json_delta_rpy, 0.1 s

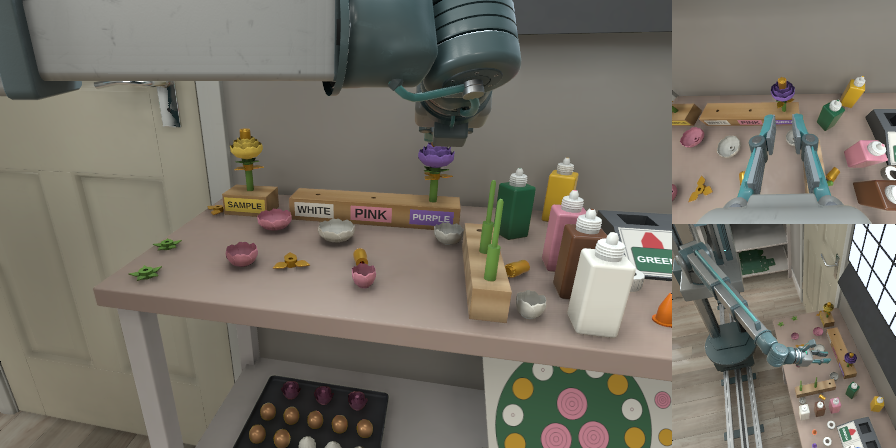R 742 526 979, -4 89 -46, 100 4 0, 22. Base. Camera 737 -37 1077, -22 90 -38, 97 23 -1

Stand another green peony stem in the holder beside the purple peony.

{"arm": {"position": {"x": 8.0, "y": -7.3, "z": 1.8}, "rotation": {"roll": -6.2, "pitch": -0.1, "yaw": -0.8}}}
